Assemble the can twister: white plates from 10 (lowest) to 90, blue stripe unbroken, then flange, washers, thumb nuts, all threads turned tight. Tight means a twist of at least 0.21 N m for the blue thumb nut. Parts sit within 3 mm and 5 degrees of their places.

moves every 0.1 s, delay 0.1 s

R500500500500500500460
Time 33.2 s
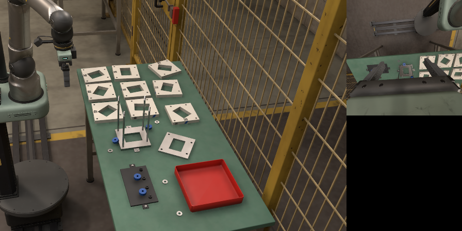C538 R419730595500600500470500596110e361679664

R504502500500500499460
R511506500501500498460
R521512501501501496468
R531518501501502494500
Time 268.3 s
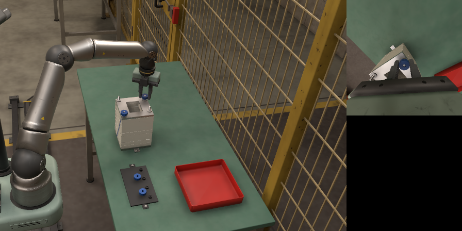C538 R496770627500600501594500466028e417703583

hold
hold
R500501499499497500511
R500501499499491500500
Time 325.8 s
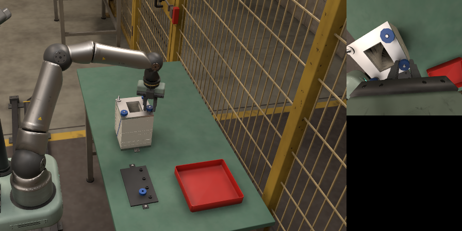C538 R502772608500600500597500474027e417699579

R500501500500520500500
R500501500500510500500
hold
hold
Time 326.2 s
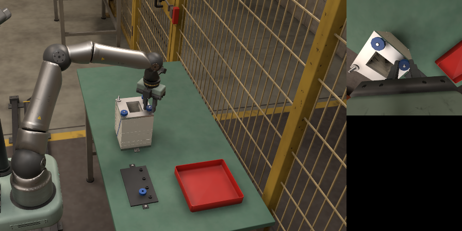C538 R502772608500600500591500458027e416700580

R500501500500502500515
hold
R500500500500501500500
hold
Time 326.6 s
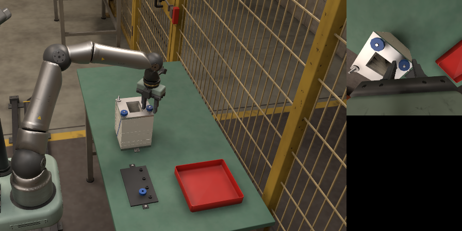C538 R502772608500600500590500457042e416700581

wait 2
R500498500
R500492500
R500485500
R500484500500498500500
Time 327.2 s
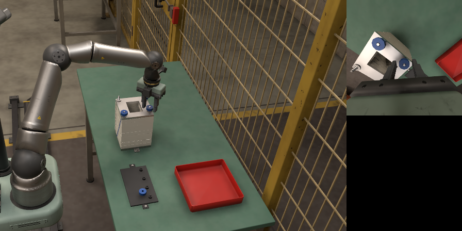C538 R502768608500600500590500457042e416700580

R500486499500496500500
R500488497500492500500
R500489493500487500500
R500493485500482500500
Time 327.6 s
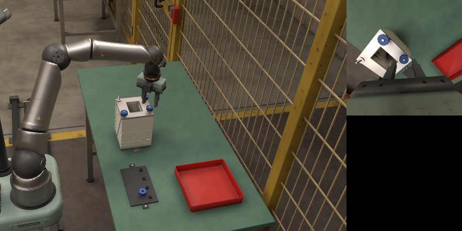C538 R502763606500600500595500469042e416697576

R500500476500479500500e498489486
R500508469500475500500
R499515464500470500500
R499519460500467500500
